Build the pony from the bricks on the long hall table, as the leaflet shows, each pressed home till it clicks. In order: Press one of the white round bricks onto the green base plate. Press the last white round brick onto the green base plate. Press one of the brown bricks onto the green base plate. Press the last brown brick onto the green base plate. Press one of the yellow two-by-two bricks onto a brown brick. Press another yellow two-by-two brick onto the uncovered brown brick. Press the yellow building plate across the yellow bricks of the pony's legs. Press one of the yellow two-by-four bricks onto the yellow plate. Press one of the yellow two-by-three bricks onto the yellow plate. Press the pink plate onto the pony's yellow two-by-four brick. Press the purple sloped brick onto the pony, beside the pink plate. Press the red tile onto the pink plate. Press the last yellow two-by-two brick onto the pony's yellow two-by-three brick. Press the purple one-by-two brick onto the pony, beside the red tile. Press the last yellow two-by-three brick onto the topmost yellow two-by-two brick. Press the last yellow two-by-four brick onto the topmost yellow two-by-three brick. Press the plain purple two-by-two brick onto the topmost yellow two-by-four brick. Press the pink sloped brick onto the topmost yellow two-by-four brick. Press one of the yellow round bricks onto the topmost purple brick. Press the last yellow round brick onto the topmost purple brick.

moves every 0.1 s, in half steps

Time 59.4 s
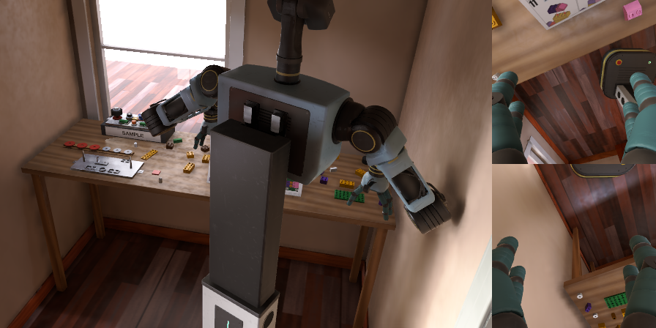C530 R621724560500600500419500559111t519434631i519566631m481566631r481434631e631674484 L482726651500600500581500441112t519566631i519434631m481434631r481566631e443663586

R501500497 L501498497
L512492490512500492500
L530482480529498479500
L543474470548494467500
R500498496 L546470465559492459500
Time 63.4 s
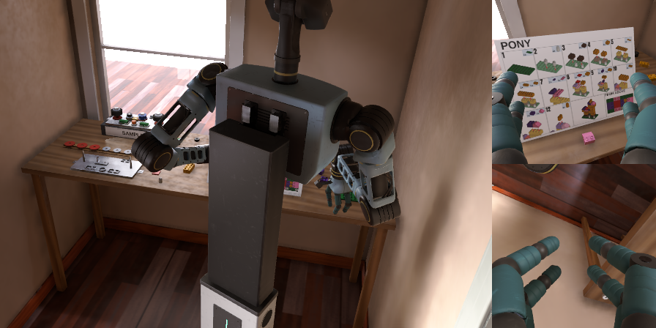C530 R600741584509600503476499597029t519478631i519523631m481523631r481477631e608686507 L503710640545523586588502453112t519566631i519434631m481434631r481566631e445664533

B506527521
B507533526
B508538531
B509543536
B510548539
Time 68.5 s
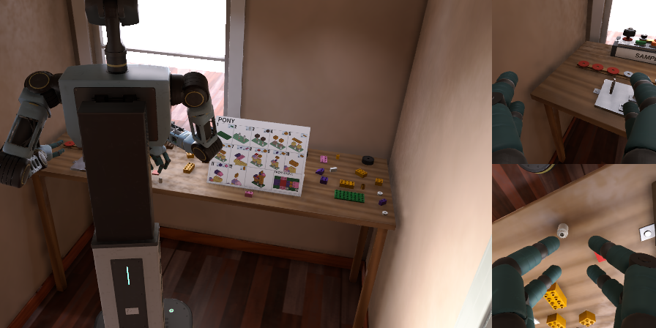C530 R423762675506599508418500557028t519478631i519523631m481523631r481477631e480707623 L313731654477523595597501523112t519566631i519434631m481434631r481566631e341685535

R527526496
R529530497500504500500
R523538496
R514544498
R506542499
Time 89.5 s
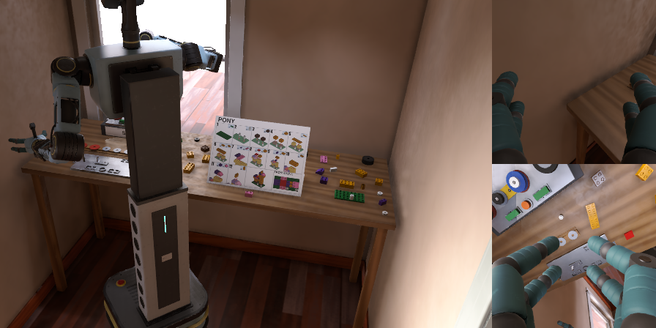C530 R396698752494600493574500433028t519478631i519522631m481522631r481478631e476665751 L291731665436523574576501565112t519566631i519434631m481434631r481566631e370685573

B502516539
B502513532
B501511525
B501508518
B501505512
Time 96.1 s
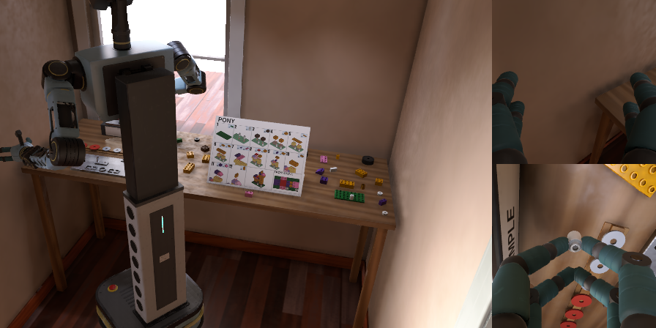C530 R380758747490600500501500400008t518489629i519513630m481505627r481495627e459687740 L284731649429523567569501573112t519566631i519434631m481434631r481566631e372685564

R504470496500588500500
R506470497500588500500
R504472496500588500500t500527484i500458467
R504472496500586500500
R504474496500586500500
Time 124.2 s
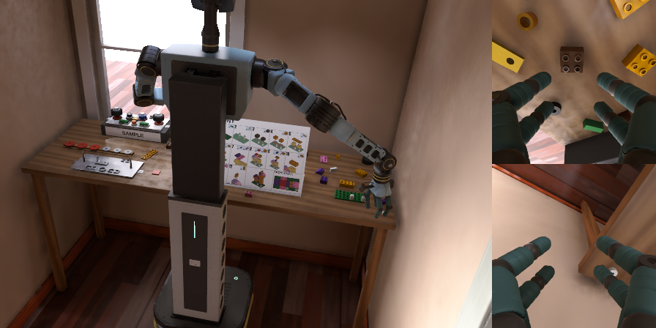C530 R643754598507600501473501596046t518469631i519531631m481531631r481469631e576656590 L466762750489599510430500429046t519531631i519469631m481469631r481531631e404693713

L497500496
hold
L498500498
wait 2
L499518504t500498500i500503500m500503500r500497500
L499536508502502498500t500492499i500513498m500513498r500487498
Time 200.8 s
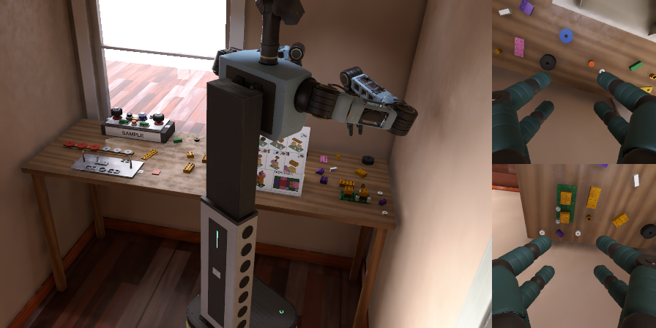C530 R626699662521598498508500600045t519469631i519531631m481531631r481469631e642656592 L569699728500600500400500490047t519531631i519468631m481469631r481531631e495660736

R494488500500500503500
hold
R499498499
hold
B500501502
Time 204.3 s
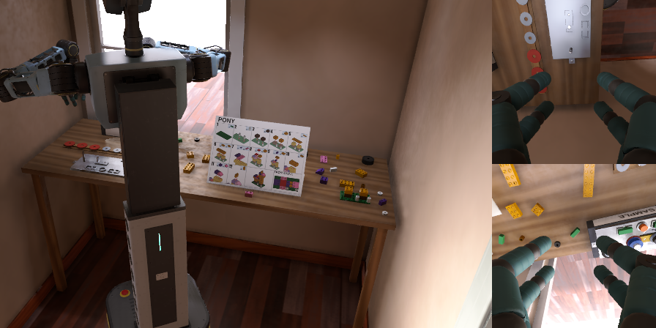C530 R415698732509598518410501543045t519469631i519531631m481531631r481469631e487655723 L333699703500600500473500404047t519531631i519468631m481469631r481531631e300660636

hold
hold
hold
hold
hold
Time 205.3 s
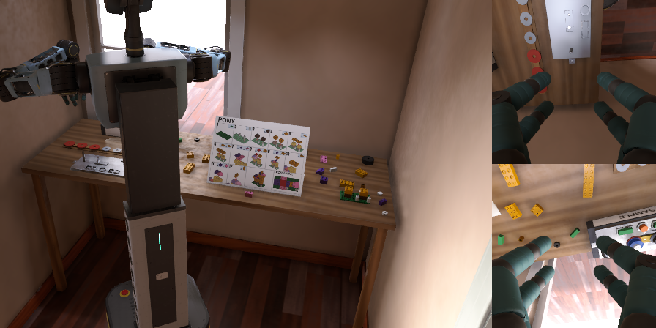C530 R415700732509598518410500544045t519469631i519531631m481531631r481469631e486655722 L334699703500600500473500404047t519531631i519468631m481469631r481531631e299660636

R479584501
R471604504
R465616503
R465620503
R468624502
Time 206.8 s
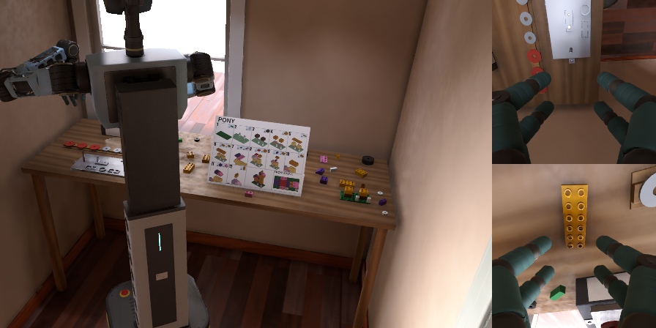C530 R404762734509598517410501544045t519469631i519531631m481531631r481469631e470680714 L333699703500600500473500404047t519531631i519468631m481469631r481531631e299660636

R503502499
hold
hold
R502518501502498501500t500503500i500496499m500497500r500503500
R501534503t500507499i500489498m500490499r500510499
R501548503t500503500i500495499m500495500r500504500
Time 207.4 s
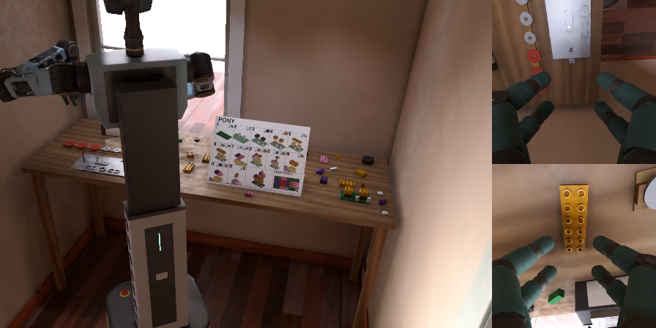C530 R404766734509598518410500543035t519473631i519525630m481526631r481474630e470681714 L333699703500600500473500404047t519531631i519468631m481469631r481531631e299660636

R502550501t500499500i500502500m500501500r500499500
R502544501
R504534502
R502522501
R503512499
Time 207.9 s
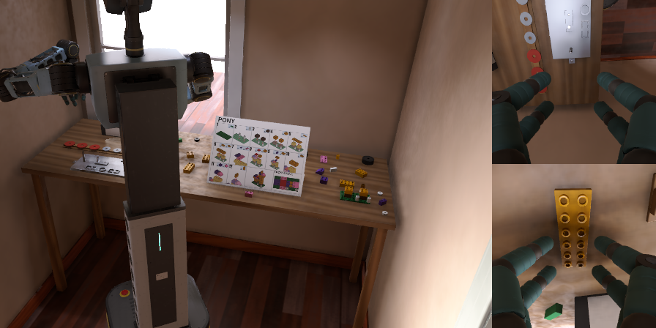C530 R404773735509598518410500543041t519471631i519529631m481528631r481472631e467684711 L333699703500600500473500404047t519531631i519468631m481469631r481531631e299660636

R503506499
hold
hold
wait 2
Rt500512500i500489500m500489500r500511500
R502500496
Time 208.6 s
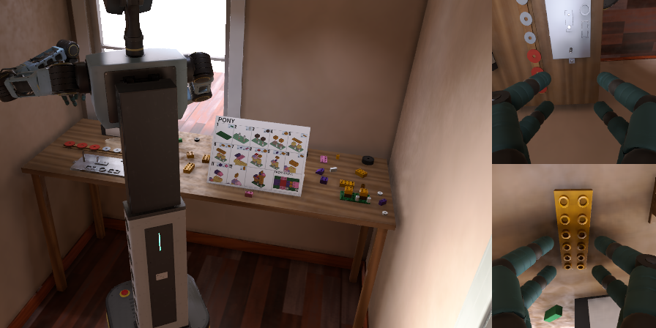C530 R405774735509598518410500543037t519474631i519527631m481527631r481473631e466685711 L333699703500600500473500404047t519531631i519468631m481469631r481531631e299660636

Rt500512500i500489500m500489500r500511500
Rt500505500i500489500m500489500r500511500
Rt500505498i500492498m500493498r500507498
Rt500508497i500489496m500492497r500508497
Rt500509497i500489496m500492497r500507497
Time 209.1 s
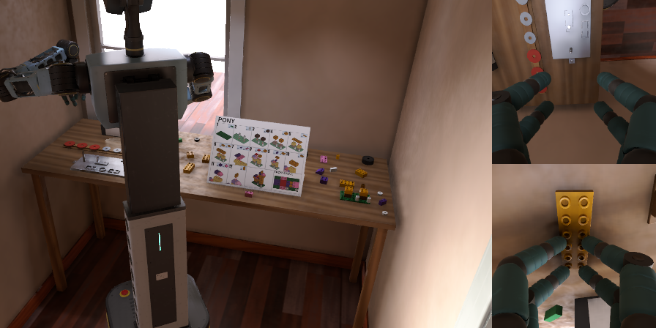C530 R404774735508598518410500543014t519485630i519516630m481512629r481488629e467685711 L333699703500600500473500404047t519531631i519468631m481469631r481531631e299660636

Rt500508498i500489496r500507497
Rt500508498i500488496m500494498r500506498
Rt500509497i500487495m500495498r500505498
Rt500510496i500485494m500495497r500505498
Ri500484493m500494497r500506497
Rt500511496i500482493m500493497r500507497
Rt500512495i500481492m500492496r500508496
R503500499
R503490499t500514494i500479490m500490495r500510495
R503478499t500515494i500478490m500489494r500511495e504486511
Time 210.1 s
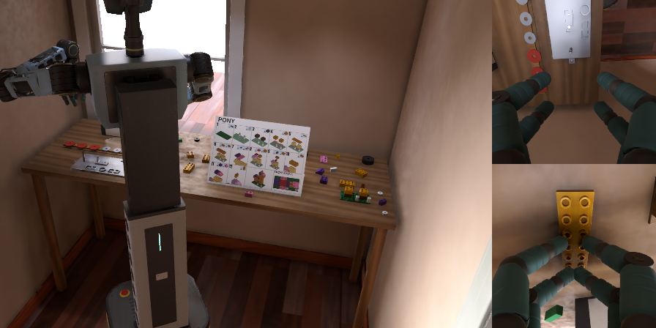C530 R405774734509598518410500543013t519486630i519516631m481506627r481494627e467685711 L333699703500600500473500404047t519531631i519468631m481469631r481531631e299660636

R501462498i500476489m500488494r500512494
R501448498t500514494i500479490m500490495r500510495
R501430498r500509495
R503416499t500515494i500477489m500489494r500511494
R503414499t500517492i500473486m500485491r500515492
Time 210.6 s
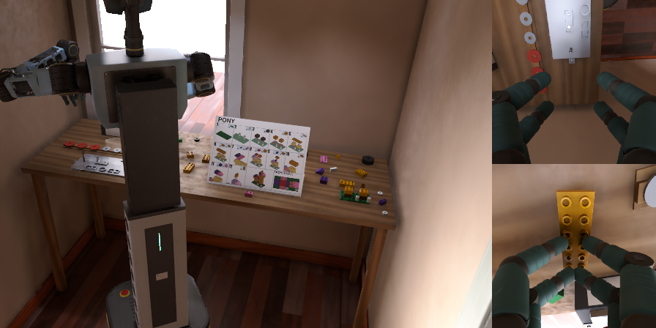C530 R405765734508598519410500543013t519487630i519516631m481506627r481495627e470680714 L333699703500600500473500404047t519531631i519468631m481469631r481531631e299660636

R503422499t500519491i500471485m500482490r500517490
R503448499t500520490i500469483m500482489r500518489
R501470498m500481488r500519488
Rt500521489i500467481m500480487
Rt500516493i500475488m500487493r500513493
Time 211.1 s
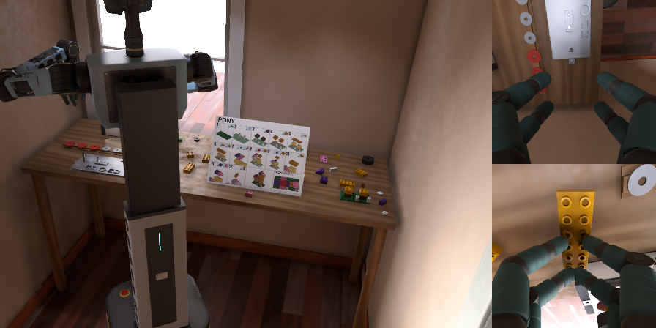C530 R405753734508598519410500543013t519487630i519516631m481505627r481495627e473676716 L333699703500600500473500404047t519531631i519468631m481469631r481531631e299660636

Rt500512495i500480491m500492496r500507496
hold
Rr500508496 B500498498
B501492491
B503484480
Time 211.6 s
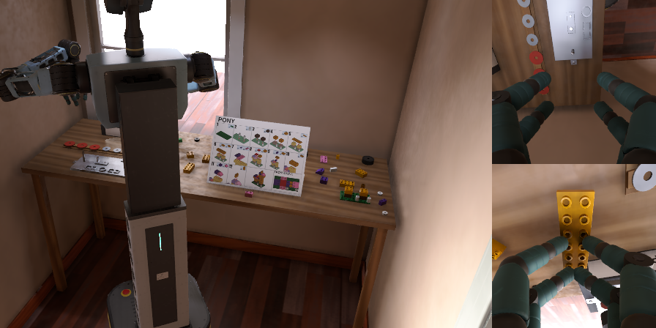C530 R408752735509598519410500544013t519487630i519516631m481506627r481494627e475676717 L336699705500600500472500404047t519531631i519468631m481469631r481531631e301660638

B504475469
B504467460
B505459451
R507500498499500502500 B506453443
B506447436
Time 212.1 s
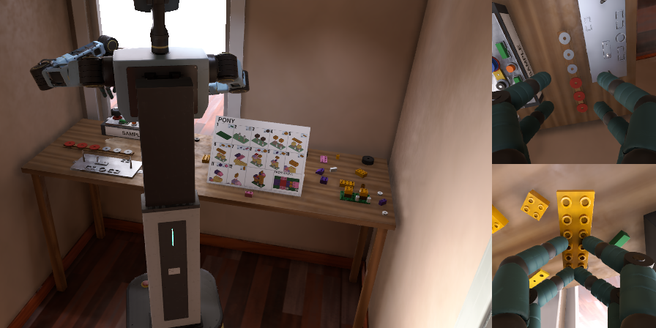C530 R449753746512598516420500560013t519487630i519516631m481506627r481494627e508676716 L373699730500600500455500411047t519531631i519468631m481469631r481531631e323660667

B506443431
B506439426
B506437423
B506435421
B507435421
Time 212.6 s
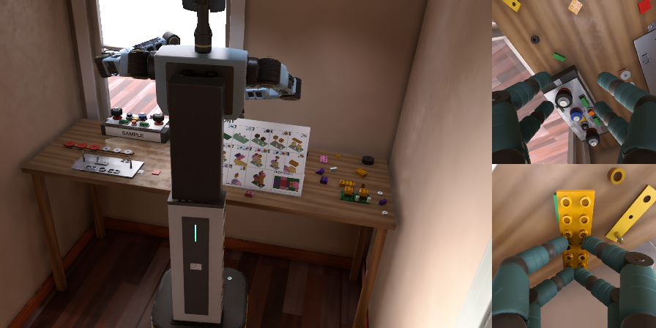C530 R516753747516598512440500580013t519487630i519516631m481506627r481494627e563676701 L438699753500600500431500427047t519531631i519468631m481469631r481531631e371660706

R500498496 B507436422
B506438425
B506441429
B506445434
B505451440
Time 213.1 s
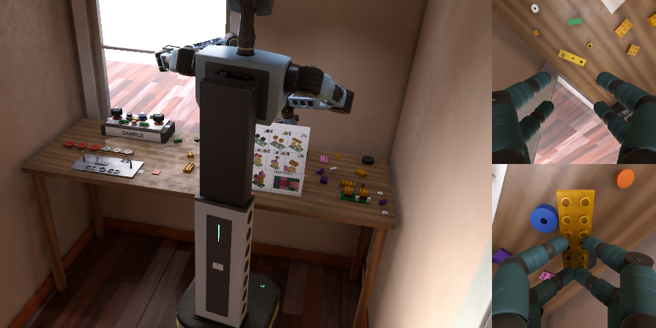C530 R577753730518598507464500593013t519487630i519516631m481506627r481494627e611676673 L504699757499600500414499449047t519531631i519468631m481469631r481531631e428660731

B505457448
B505465456
B504472466
B503480476
B502489487
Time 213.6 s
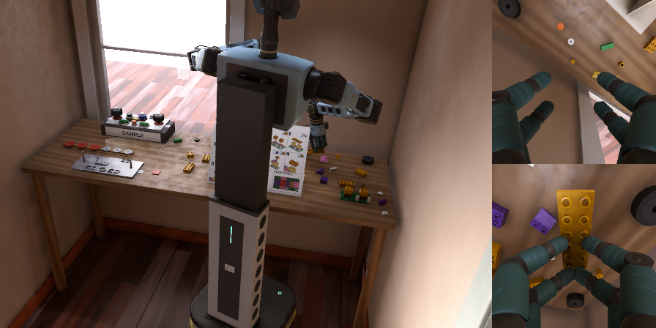C530 R605753716519598505477499597013t519487630i519516631m481506627r481494627e633676652 L536699752499600500408499461047t519531631i519468631m481469631r481531631e461660737

hold
hold
R502498490 B500500500
R513500476500502500500
R525500459500506500500
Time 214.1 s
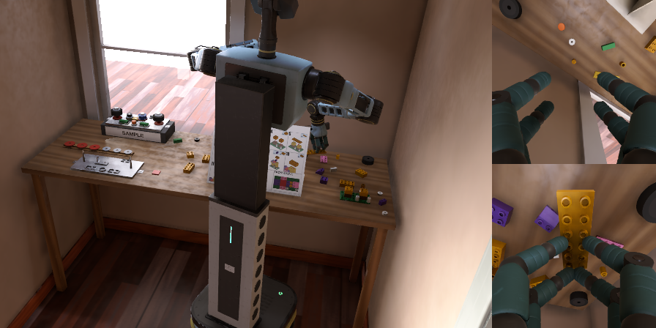C530 R606752715519598505478500597013t519487630i519516631m481506627r481494627e635676650 L536699752500600500408500461047t519531631i519468631m481469631r481531631e463660737

R532500447500508500500
R541496429500512500500
R549492414500516500500
R556488400500518500500t500514494i500478490m500489495r500511495
R562486390500522500500t500517492i500474487m500486492r500515492
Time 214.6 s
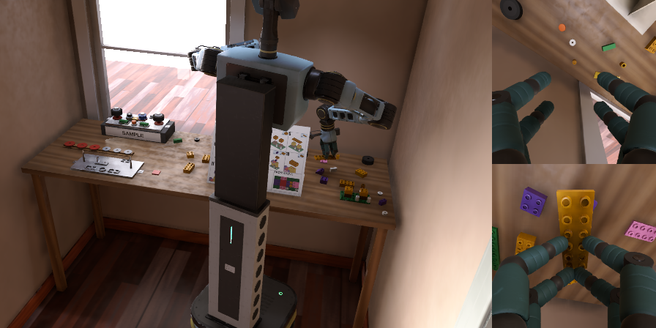C530 R616751698520598503487499599013t519487630i519516631m481506627r481494627e643674637 L536699752500600500408500461047t519531631i519468631m481469631r481531631e463660737

R567484385499524498500t500519490i500470483m500482489r500518489
R566484384497526499500t500522488i500466480m500479486r500521486
R567484385497526499500t500524487i500463477m500476483r500524484
R566488384498526501500t500527485i500460473m500472480r500527480
R566494384500524500500t500527484m500472479
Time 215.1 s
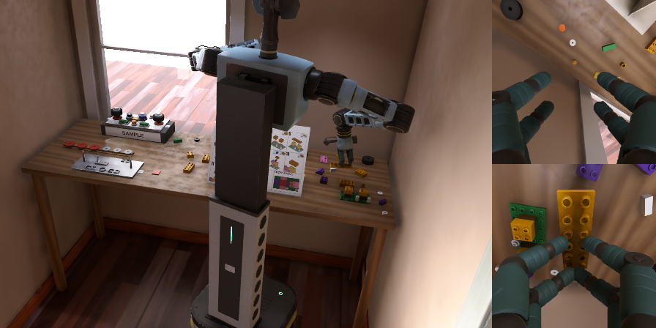C530 R628749677520598500503499600013t519487630i519516631m481505627r481495627e650666614 L537699752500600500408500461047t519531631i519468631m481469631r481531631e463660737

R564504384500524500500
R562520390499522498500t500522488i500466479m500479486r500521486
R557538401497520499500t500516493i500473487m500486493r500513493
R544554425497514499500t500512495i500480491m500492496r500507496
R527560451497510499500r500508496
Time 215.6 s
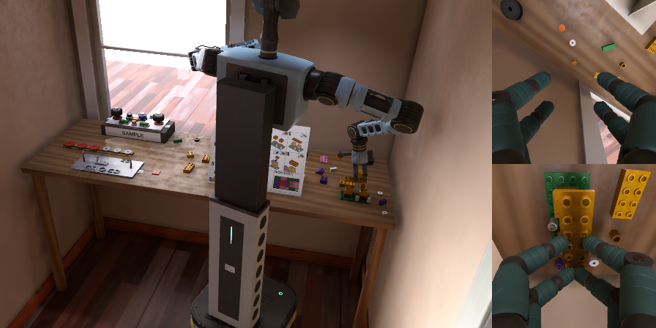C530 R641755655520598496519500598013t519487630i519517631m481506627r481494627e650657597 L537699752500600500408500461047t519531631i519468631m481469631r481531631e463660737

R512544474500506500500t500514494i500477489m500489494r500510494
R503524488t500516493i500473487m500486492r500514492
Rt500515493i500475488m500487493r500513493
Rt500512495i500480491m500492496r500508496
hold
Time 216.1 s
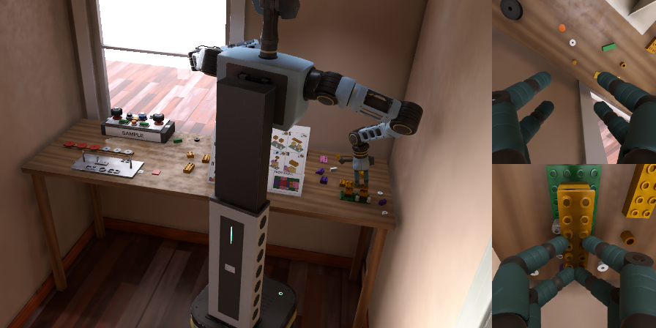C530 R642760653520598496521500598013t519487630i519517631m481506627r481494627e649659597 L537699752500600500408500461047t519531631i519468631m481469631r481531631e463660737

hold
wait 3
R499504498502498499500
R501510497503496501500
R501510497
R501508497
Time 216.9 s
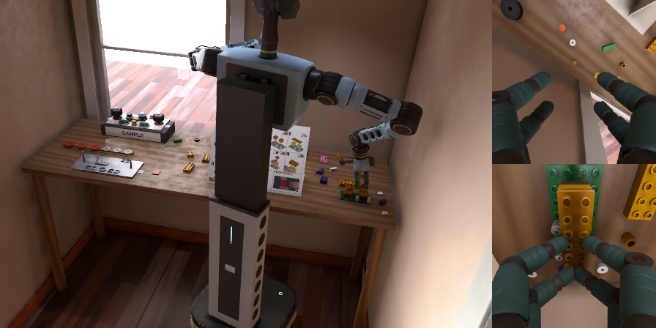C530 R643761653519598497519499598013t519487630i519517631m481506627r481494627e649659597 L537699752500600500408500461047t519531631i519468631m481469631r481531631e463660737

R501506497
R502508499
R500512500e503504514
R499518498t500514494i500477490m500489494r500511495
R499526498t500517492i500473486m500485491r500515491
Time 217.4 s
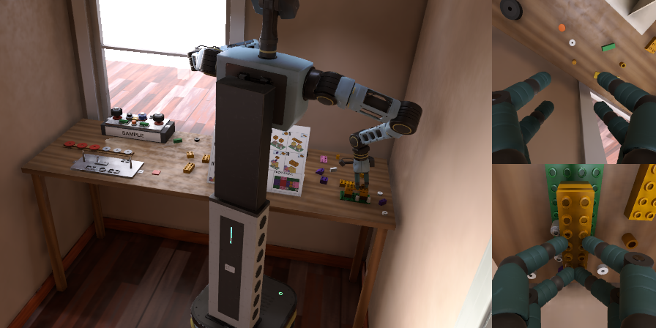C530 R643762652519598498519498598013t519487630i519516631m481506627r481494627e649659598 L536699752500600500408500461047t519531631i519468631m481469631r481531631e463660737

R499534498t500520490i500469483m500481488r500519488
R501536497t500524488i500464478m500476484r500523484
Rt500527485i500460473m500472479r500528479
Rt500530483i500457469m500469475r500531476
R505502502500500500500
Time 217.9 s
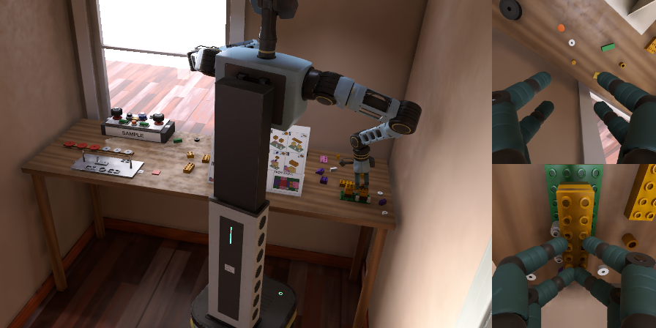C530 R643762652519598498520498598014t518487629i519516630m481505627r481495627e650659598 L536699751500600500408500461047t519531631i519468631m481469631r481531631e463660737

hold
hold
hold
hold
R498502496 L498500496
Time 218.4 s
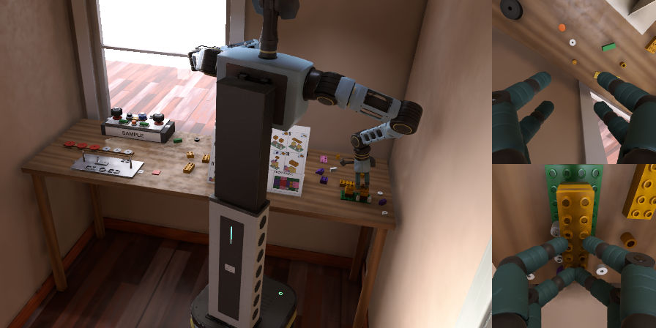C530 R643762653518598498519498598013t518487629i519517630m481505627r481496627e649658598 L536699752500600500408500461047t519531631i519468631m481469631r481531631e463660737

hold
R499500498
R499498498
hold
R496498497t500527485i500458471m500471478r500528479
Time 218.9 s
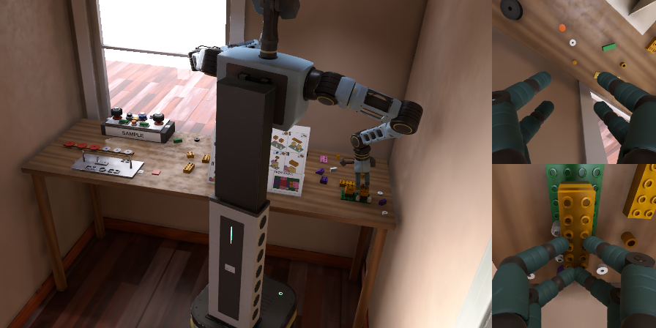C530 R644762653518598498519498598013t518488629i519517631m481505627r481496627e649658598 L537699752500600500408500461047t519531631i519468631m481469631r481531631e463660737

Rt500522489i500464479m500478485r500522486
R497500499t500516493i500471486m500485491r500514492
R497502499t500513495i500476490m500489495r500510495
R497504499m500489494
R499506498t500515494i500474488m500487493r500513493
